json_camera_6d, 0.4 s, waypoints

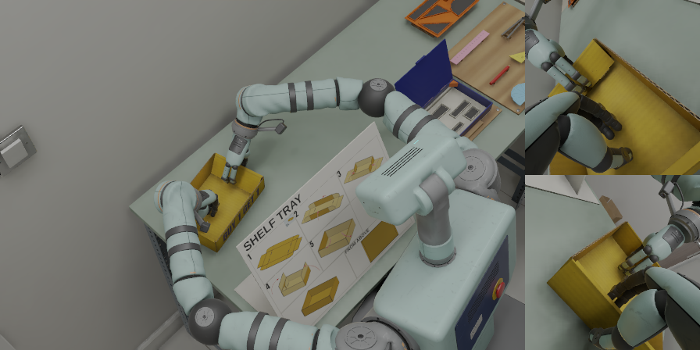R -62 -5 1770, -2 55 84, -53 70 -47, 36, tips 13 15 104, 18 64 106, 4 63 105. L -135 104 1715, -4 63 78, -51 66 -56, 22, tips 12 -22 104, 18 -58 106, 3 -57 105. Base. Camera 2340, -6 -55 -83
{"right": {"position": [-0.062, -0.005, 1.770], "rotation": [0.848, 0.453, -0.276, -0.530, 0.705, -0.472], "gripper": 0.036, "thumb": [0.013, 0.015, 0.104], "index": [0.018, 0.064, 0.106], "middle": [0.004, 0.063, 0.105]}, "left": {"position": [-0.135, 0.104, 1.715], "rotation": [0.859, 0.416, -0.298, -0.510, 0.655, -0.557], "gripper": 0.022, "thumb": [0.012, -0.022, 0.104], "index": [0.018, -0.058, 0.106], "middle": [0.003, -0.057, 0.105]}, "base": [0.000, 0.000, 0.000]}

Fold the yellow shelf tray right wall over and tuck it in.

{"right": {"position": [-0.063, -0.005, 1.771], "rotation": [0.848, 0.452, -0.277, -0.530, 0.705, -0.472], "gripper": 0.036, "thumb": [0.013, 0.016, 0.104], "index": [0.018, 0.063, 0.105], "middle": [0.004, 0.064, 0.105]}, "left": {"position": [-0.135, 0.103, 1.717], "rotation": [0.858, 0.417, -0.300, -0.512, 0.645, -0.567], "gripper": 0.029, "thumb": [0.012, -0.022, 0.104], "index": [0.018, -0.070, 0.107], "middle": [0.003, -0.057, 0.105]}, "base": [0.000, 0.000, 0.000]}
